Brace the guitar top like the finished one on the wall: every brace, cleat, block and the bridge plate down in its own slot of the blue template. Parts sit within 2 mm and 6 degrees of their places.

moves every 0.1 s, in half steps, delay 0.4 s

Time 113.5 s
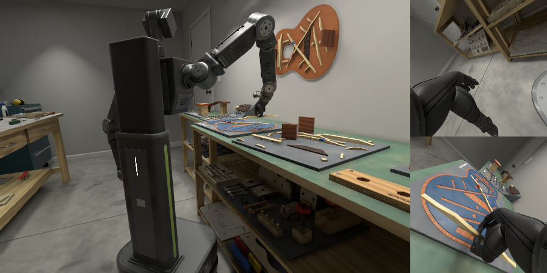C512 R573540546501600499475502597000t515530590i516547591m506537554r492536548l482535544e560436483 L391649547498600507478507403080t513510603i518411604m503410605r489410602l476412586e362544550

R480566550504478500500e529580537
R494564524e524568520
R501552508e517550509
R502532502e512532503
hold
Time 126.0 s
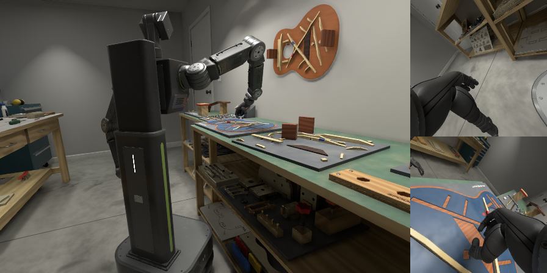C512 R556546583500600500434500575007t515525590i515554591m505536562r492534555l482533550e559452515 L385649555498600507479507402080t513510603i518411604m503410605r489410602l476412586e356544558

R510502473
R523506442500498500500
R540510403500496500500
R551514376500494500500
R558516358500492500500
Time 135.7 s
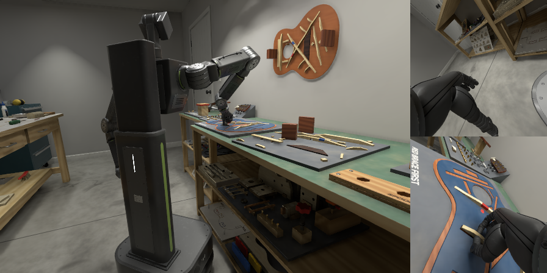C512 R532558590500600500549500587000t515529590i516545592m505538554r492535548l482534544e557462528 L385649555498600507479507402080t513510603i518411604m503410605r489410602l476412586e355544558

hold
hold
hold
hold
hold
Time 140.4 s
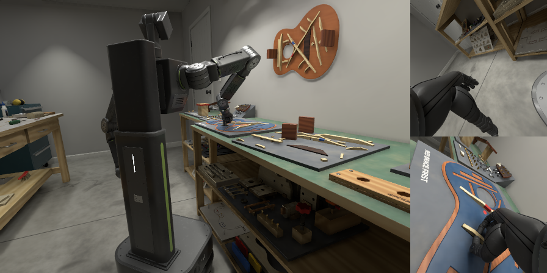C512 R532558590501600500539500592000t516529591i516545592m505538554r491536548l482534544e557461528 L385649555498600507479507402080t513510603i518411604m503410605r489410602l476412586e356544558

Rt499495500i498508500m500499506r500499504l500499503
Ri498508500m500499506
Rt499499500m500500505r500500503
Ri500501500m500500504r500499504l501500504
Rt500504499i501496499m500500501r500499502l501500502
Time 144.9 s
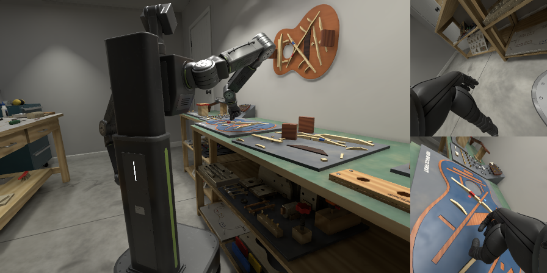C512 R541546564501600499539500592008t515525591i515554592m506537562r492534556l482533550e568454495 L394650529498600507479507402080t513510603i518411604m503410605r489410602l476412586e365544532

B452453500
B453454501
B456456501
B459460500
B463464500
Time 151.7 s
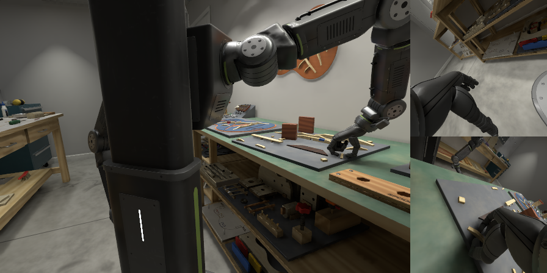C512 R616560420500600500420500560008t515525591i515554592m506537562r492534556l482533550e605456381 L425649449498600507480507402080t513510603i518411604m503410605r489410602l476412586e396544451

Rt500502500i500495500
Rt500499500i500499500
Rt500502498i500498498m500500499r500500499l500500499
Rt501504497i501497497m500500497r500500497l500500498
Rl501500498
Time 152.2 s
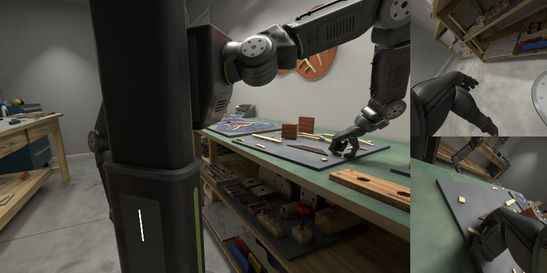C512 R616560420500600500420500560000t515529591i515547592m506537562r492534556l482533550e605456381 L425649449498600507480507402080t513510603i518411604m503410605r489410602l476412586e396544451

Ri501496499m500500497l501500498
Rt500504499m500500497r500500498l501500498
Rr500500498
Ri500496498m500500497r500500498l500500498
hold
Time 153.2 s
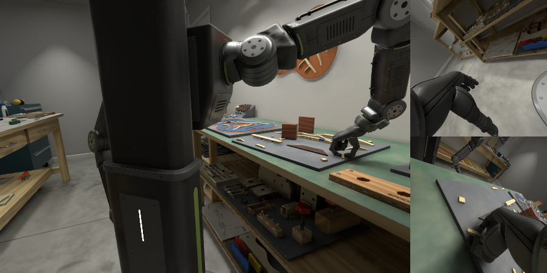C512 R616560420500600500420500560000t514530590i516545592m506537556r492534551l482533546e605456381 L425649449498600507480507402080t513510603i518411604m503410605r489410602l476412586e396544451

R457462482500456500500
R442468475500438500500
R434474470498430500500e480460528
R430478468498426500500e479462532
R430480470498426500500e479464534
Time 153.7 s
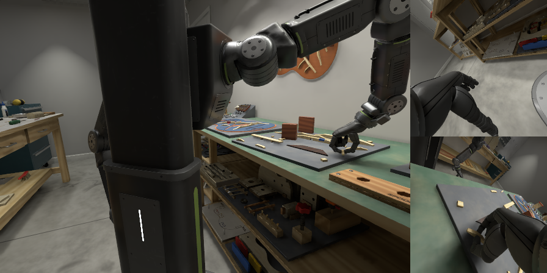C512 R614556419500600501417500556000t514530590i516545592m506537555r492534549l482533545e604452380 L425649449498600507480507402080t513510603i518411604m503410605r489410602l476412586e396544451

R434482472500430500500e479466532
R442484475500438502500m500500499r500501499l500501499e482472527
R452488478500450502500e487480513
R461490483498460502500e494490500
R477492488500474500500
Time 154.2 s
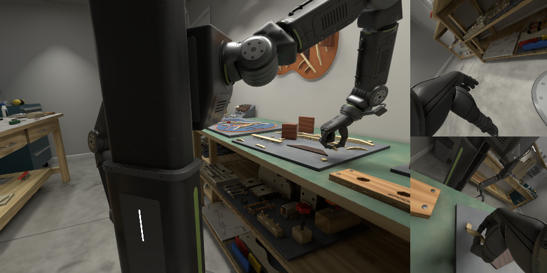C512 R601551414501600500401501511000t514530590i516545592m506537555r492534549l482533545e600444385 L425649449498600507480507402080t513510603i518411604m503410605r489410602l476412586e395544452

R489496493500488500500t501504499i501496497r500501499
hold
hold
hold
B503502504
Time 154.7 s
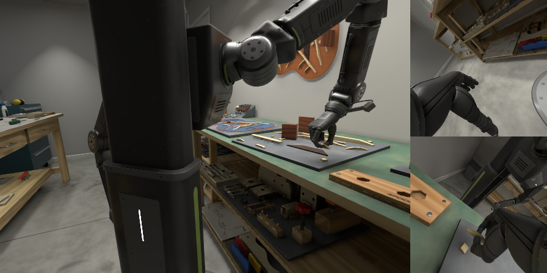C512 R592548410501600500403501475000t514530590i516545592m506537554r492534549l482534544e597440388 L425649449498600507480507402080t513510603i518411604m503410605r489410602l476412586e396544452

B512507516
B524515532
B535523548
B543529559
B547532565
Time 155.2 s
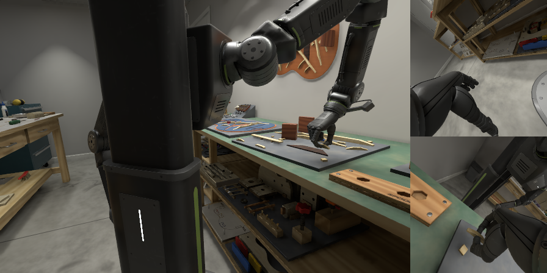C512 R591548410500600501404501473000t515530590i516545592m506537554r492535548l482534544e597440388 L425649449498600507480507402080t513510603i518411604m503410605r489410602l476412586e395544452

B547532566
B545530563
B539526555
R498498496 B530520542
B519512526
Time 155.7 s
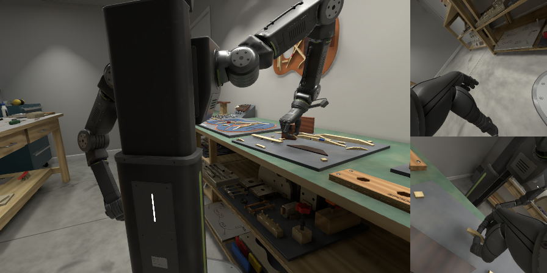C512 R581548454500600500410500456000t515530590i516545592m506537554r492535548l482534544e590440433 L410649461497600507499507400080t513510603i518411604m503410605r489410602l476412586e380544458

B508505512
B508500511
B519498523
B534498539
B545499552
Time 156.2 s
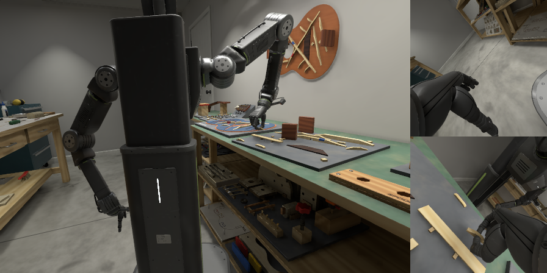C512 R561548494501600500420501440000t515530590i516545592m506537554r492535548l482534544e576440475 L393650470496600506517506402080t513510603i518411604m503410605r489410602l476412586e365544461

B552500561
B555500566
B555499566
B551499561
B544499552
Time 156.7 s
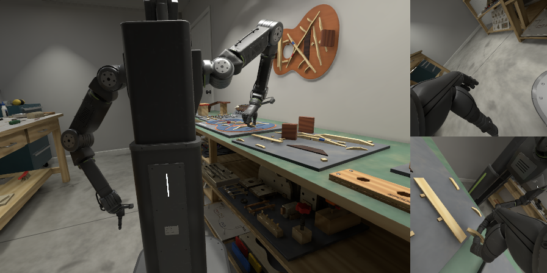C512 R556548518500600501427501432000t515530590i516545592m506537554r492535548l482534544e571440502 L390649474495600506528507404080t513510603i518411604m503410605r489410602l476412586e363544463

B533499540
B520499525
B508500510
hold
hold
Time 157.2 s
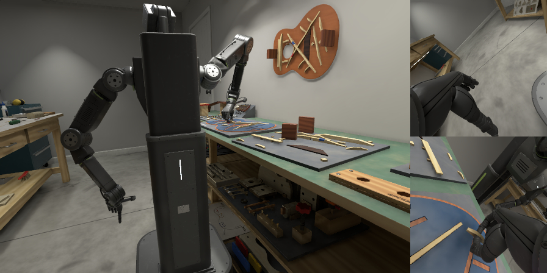C512 R533548566500600500445500416000t515530590i516545592m506537554r492535548l482534544e552440553 L382649485494600504550506413080t513510603i518411604m503410605r489410602l476412586e359544467

hold
hold
hold
hold
hold
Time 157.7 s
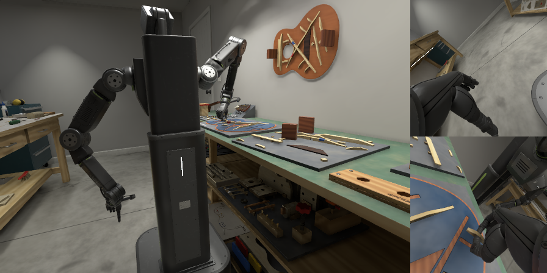C512 R527548573500600501449501414000t515530590i516545592m506537554r492535548l482534544e547440562 L381649486493600504554507416080t513510603i518411604m503410605r489410602l476412586e358544468

R496520502
R492540505500498500500
R492548505
R494542503
R496526500
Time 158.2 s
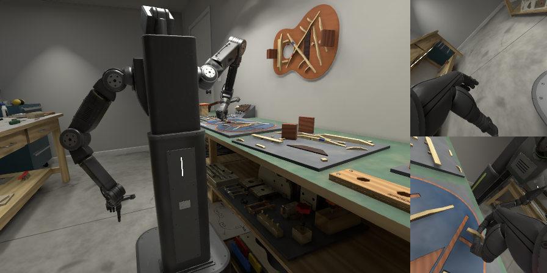C512 R527548574500600501449500414000t515530590i516545592m506537554r492535548l482534544e547440562 L381649486494600504554507416080t513510603i518411604m503410605r489410602l476412586e358544468

hold
R500504498
R500500498
hold
hold
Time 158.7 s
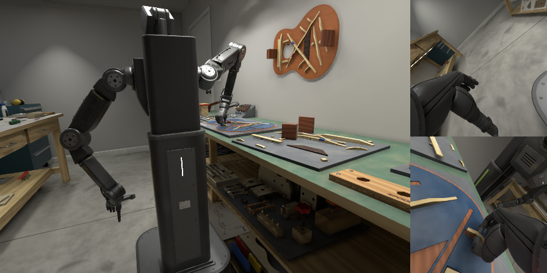C512 R526556575500600500450500414000t515530590i516545592m506537554r492535548l482534544e547447567 L381649486494600504554507416080t513510603i518411604m503410605r489410602l476412586e358544468

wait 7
R500500496500494500500
R500500496500488500500
R500502496500488500500
R500504496
R500506498
R500506498
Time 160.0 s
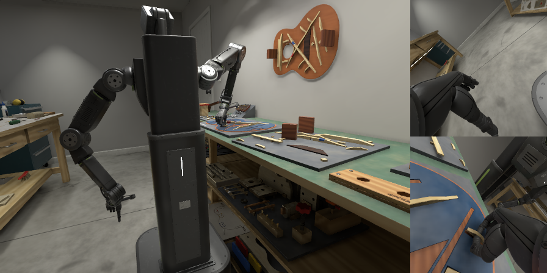C512 R526557575500600500451500413000t515530590i516545592m506537554r492535548l482534544e547447567 L381649486494600504554507416080t513510603i518411604m503410605r489410602l476412586e358544468

R500504498
R500502498
hold
hold
hold
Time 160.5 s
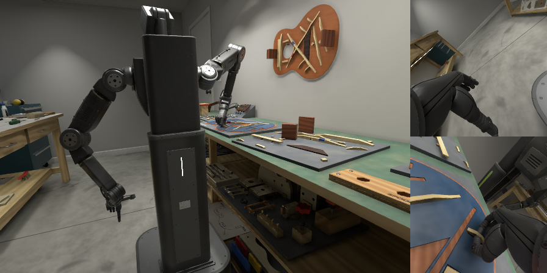C512 R526558575500600500455500411000t515530590i516545592m506537554r492535548l482534544e547448569 L381649486494600504554507416080t513510603i518411604m503410605r489410602l476412586e358544468

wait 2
Rt501502499i500498499
Rt500501500i500499500
Rt500499500i500501500
Rt500498500i500502500
Rt500497500i500503500
Rt500497500i500503500
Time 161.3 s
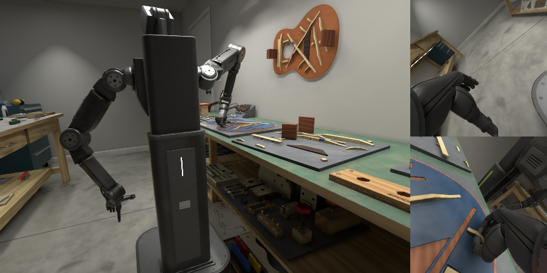C512 R526558575500600500455500411000t515529590i516545591m506537554r492535548l482534544e547448569 L381649486494600504554507416080t513510603i518411604m503410605r489410602l476412586e358544468

Rt500495500i499505500
hold
Ri499504500
Rt500499500
Rt500502500i500503501m499500508r500499508l500499506
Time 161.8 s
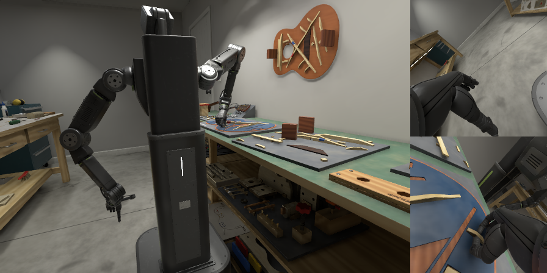C512 R526558575500600500455500411003t515527590i516548591m506537554r492535548l482534544e547448569 L381649486494600504554507416080t513510603i518411604m503410605r489410602l476412586e358544468

Ri500499500r500499507
Rt500504499i501496499m500500504r500499504l500499503
Rm500500498r500500498l500501498
Rt500501501i500501501m500500502r500500501l500500501
Rt500499501m500500502
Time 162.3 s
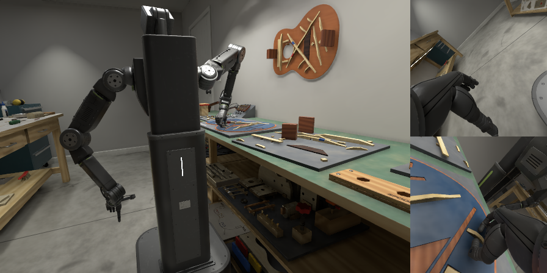C512 R526558575500600500455500411008t515524590i515553591m505537558r492534551l482533546e547448569 L381649486494600504554507416080t513510603i518411604m503410605r489410602l476412586e358544468

Rm500500503r500500502l501499502
Ri499502501r500500501l501500501
Ri499502501
hold
Ri499502501
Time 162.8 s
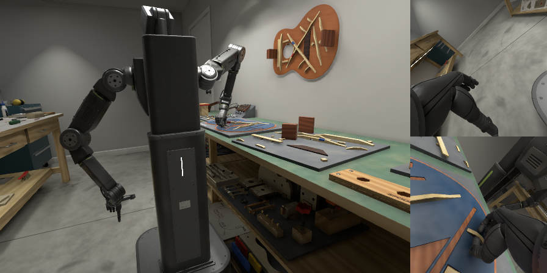C512 R526558575500600500455500411005t515526590i515552591m505537562r492534555l482533549e547448569 L381649486494600504554507416080t513510603i518411604m503410605r489410602l476412586e358544468

Ri499502501
hold
Ri499502501
hold
Ri499502501
hold
hold
Ri499502501
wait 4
R500478498i499503502
R500456498
R500436498i500501500
R500432498i500499499
R500450498e502468470
R500472498i500499499
hold
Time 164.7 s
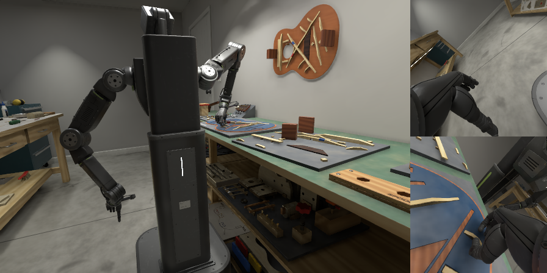C512 R526554575500600500455500411008t515525591i514555593m505537562r492534555l482533550e547446567 L381649486494600504554507416080t513510603i518411604m503410605r489410602l476412586e358544468

hold
hold
hold
B499501494
B498501484
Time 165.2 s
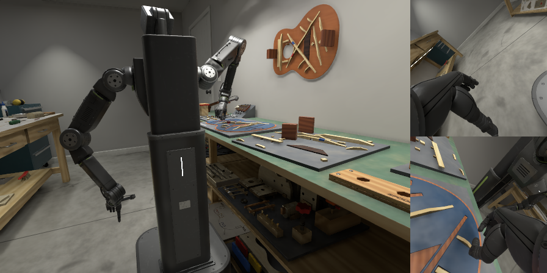C512 R526546575500600500455500411007t515525591i515554592m505537562r492534555l482533550e547439562 L381649486494600504554507416080t513510603i518411604m503410605r489410602l476412586e358544468

B496502472
B494503461
B493505451
B492505443
B491506436
B491506430
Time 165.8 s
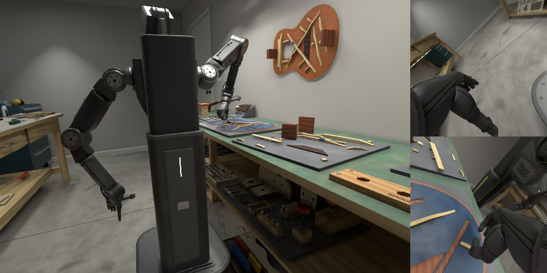C512 R530546571500600500451500413007t515525591i515554592m505537562r492534555l482533550e550439557 L381649489494600504550507413080t513510603i518411604m503410605r489410602l476412586e357544471

B490507426
B489507424
B489507424
B490507425
B490507428
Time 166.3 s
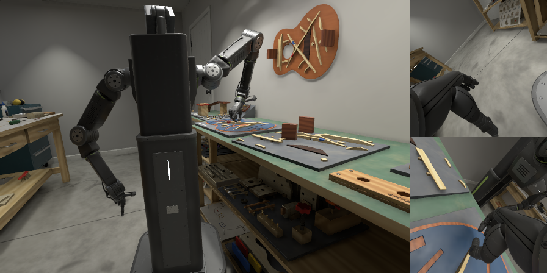C512 R547546547500600500433500426007t515525591i515554592m505537562r492534555l482533550e563439529 L383649501495600505529507404080t513510603i518411604m503410605r489410602l476412586e356544490

B491506433
B492505440
B493505448
B494504457
B495503467
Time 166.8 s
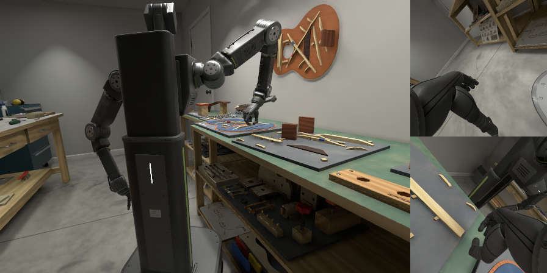C512 R560546513500600500414500448007t515525591i515554592m505537562r492534555l482533550e570439491 L390649515497600507500507400080t513510603i518411604m503410605r489410602l476412586e360544512

B497502478
B499501489
hold
hold
hold
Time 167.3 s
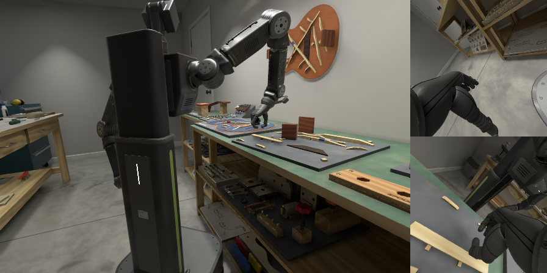C512 R563546489500600500406500465007t515525591i515554592m505537562r492534555l482533550e569439466 L396649524498600507482507402080t513510603i518411604m503410605r489410602l476412586e367544526

hold
R515500489500514500500
R532502479500528500500
R555506464500546500500
R570508454500558500500
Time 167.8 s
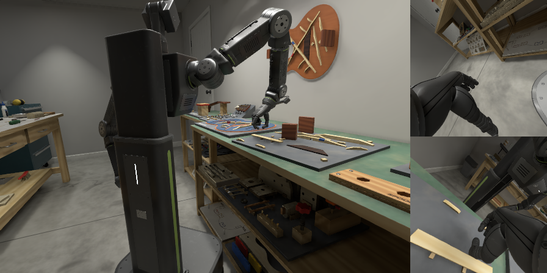C512 R563546487500600500406500467007t515525591i515554592m505537562r492534555l482533550e569439463 L397649525498600507480507402080t513510603i518411604m503410605r489410602l476412586e368544527

R583508447500568500500
R589510443500574500500
R589510441500576500500
R591510441500576498500
R591510443498574498500
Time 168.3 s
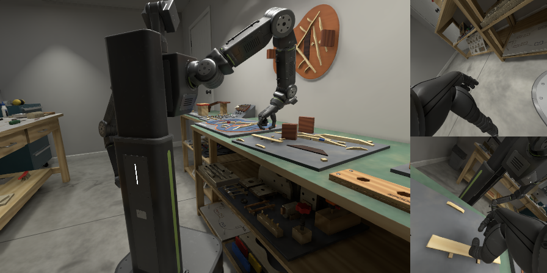C512 R571547482500600500401500489007t515525591i515554592m505537562r492534555l482533550e570441457 L397649525498600507480507402080t513510603i518411604m503410605r489410602l476412586e368544527

R591510443498574498500
R591510443500576498500
R589508443500576498500
R589508443500576498500
R591508443498576498500
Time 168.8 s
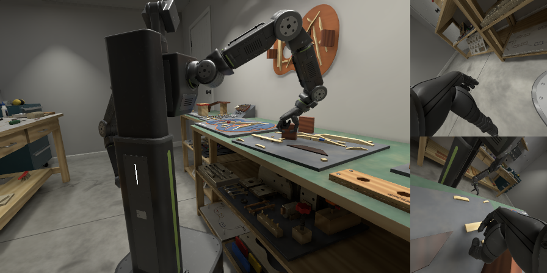C512 R590549471500600501410499543007t515525591i515554592m505537562r492534555l482533550e572448445 L397649524498600507480507402080t513510603i518411604m503410605r489410602l476412586e368544527

R591508443500576500500
R591510443500576500500
R591510443500576498500
R591508445498576498500
R587506449498572498500
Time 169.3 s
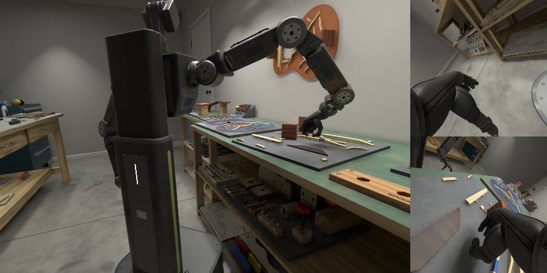C512 R610551459500600501446499584007t515525591i515554592m505537562r492534555l482533550e573456438 L397649524498600507480507402080t513510603i518411604m503410605r489410602l476412586e368544527

R580506453500568498500
R570506458500560498500
R557504465500550498500
R545502472498538498500
R532500481498528498500
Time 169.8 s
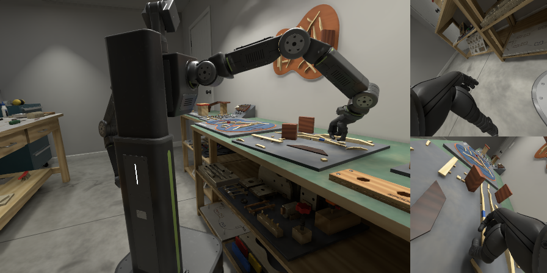C512 R629554447499600501499499600007t515525591i515554592m505537562r492534555l482533550e575466434 L397649524498600507480507402080t513510603i518411604m503410605r489410602l476412586e368544527

R519502490
R508500495500508498500
hold
hold
hold
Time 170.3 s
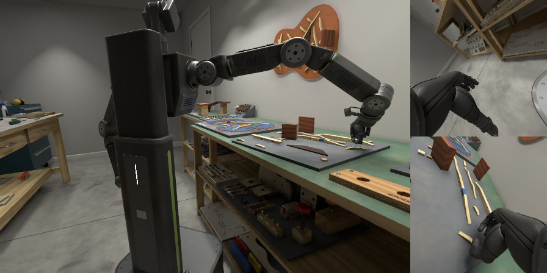C512 R641555439500600500533500595007t515525591i515554592m505537562r492534555l482533550e576472433 L397649524498600507480507402080t513510603i518411604m503410605r489410602l476412586e368544527

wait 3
R494500498
R489504493498498502500
R489508493
R492512495
R496516500500498500500
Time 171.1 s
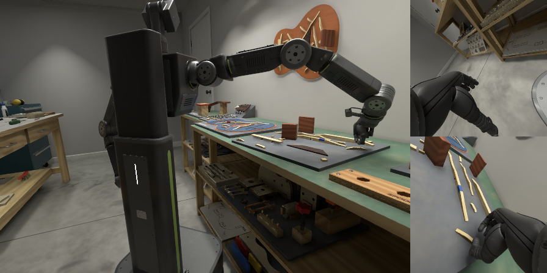C512 R642555439501600501536499593007t515525591i515554592m505537562r492534555l482533550e576473433 L397649524498600507480507402080t513510603i518411604m503410605r489410602l476412586e368544527

R498520500
R498520500
R498514500
R498508500
hold
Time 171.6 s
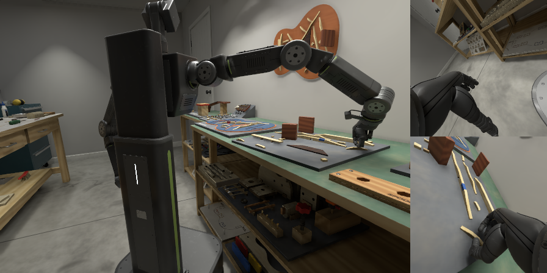C512 R641558438500600500535500594007t515525591i515554592m505537562r492534555l482533550e576474433 L397649524498600507480507402080t513510603i518411604m503410605r489410602l476412586e368544527

hold
hold
Rt499502500i500497500
Rt500504500i501495500
hold
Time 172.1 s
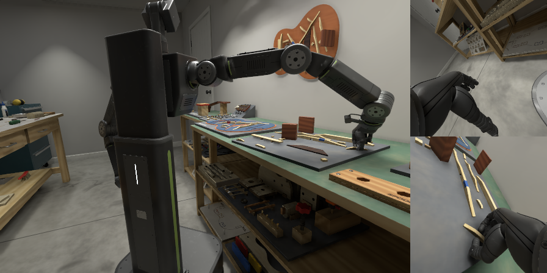C512 R641560438500600500535500594007t515526591i515554592m505537562r492534555l482533550e577477432 L397649524498600507480507402080t513510603i518411604m503410605r489410602l476412586e368544527

Ri501495500
Ri500495500
Rt500502500i500495500
Rt500503500i501495500
Rt500501499i500498499
Rt500503497i501497497m500500498r500500498l500500498
Rm500500497
